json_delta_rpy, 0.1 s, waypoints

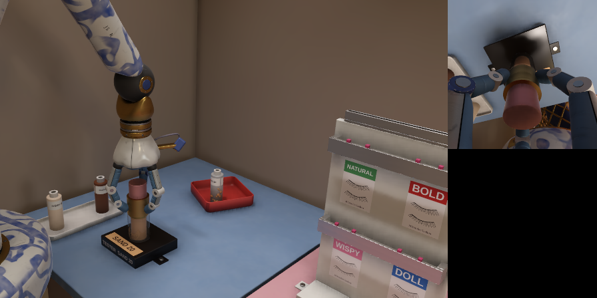R 388 -101 104, 1 0 -100, -92 -39 -1, 38, tips 0 -27 146, 22 15 146, -24 14 146. Base. Camera -290 -610 543, 85 40 -35, 44 -90 4

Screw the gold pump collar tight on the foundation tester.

{"arm": {"position": {"x": 0.4, "y": -0.6, "z": 2.8}, "rotation": {"roll": 0.0, "pitch": 0.0, "yaw": -14.3}, "grip": 0.29, "thumb": {"thumb_x": 0.0, "thumb_y": -1.5, "thumb_z": 0.0}, "index": {"index_x": 1.8, "index_y": 0.4, "index_z": 0.0}, "middle": {"middle_x": -0.5, "middle_y": -0.4, "middle_z": 0.0}}, "base": {"forward": 0.4, "left": 0.2, "turn_left": 0.1}}
